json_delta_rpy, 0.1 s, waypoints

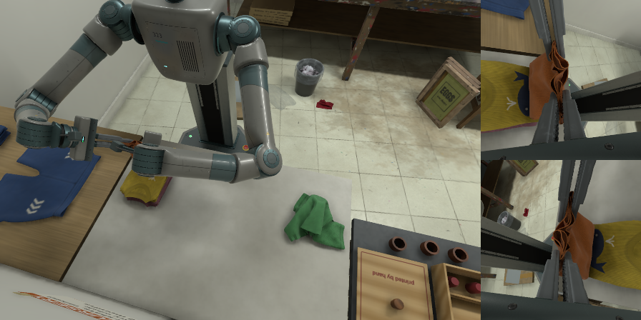R 468 -78 171, -51 47 -72, 82 0 -58, 7. L 466 5 164, -51 -47 -72, -82 0 58, 8. Base. Camera 851 440 875, -50 -15 -85, -26 97 -2

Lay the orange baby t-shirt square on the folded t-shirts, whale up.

{"right": {"position": {"x": 6.8, "y": 1.4, "z": -13.6}, "rotation": {"roll": 0.1, "pitch": 0.0, "yaw": 0.0}, "grip": 0.03}, "left": {"position": {"x": 6.5, "y": 1.3, "z": -13.9}, "rotation": {"roll": -0.1, "pitch": 1.7, "yaw": -0.4}, "grip": 0.04}}
